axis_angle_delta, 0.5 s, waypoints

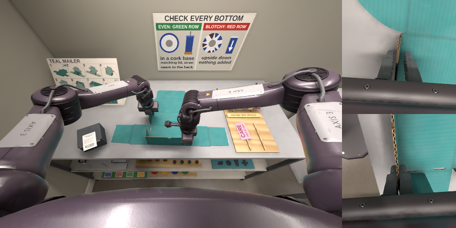R 408 -72 79, 0 0 -100, 100 -3 0, 3. L 606 126 40, 21 -1 -98, -2 -100 0, 18. Base. Head 0 54. Camera 130 0 706, 58 0 -82, 0 -100 0

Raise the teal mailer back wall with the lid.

right position: 0.0 0.0 -0.1; rotation: 0.95 -0.04 0.29 0.2; gripper: 0.0
left position: 0.0 0.0 0.0; gripper: 0.9
base: 0.0 0.0 0.0
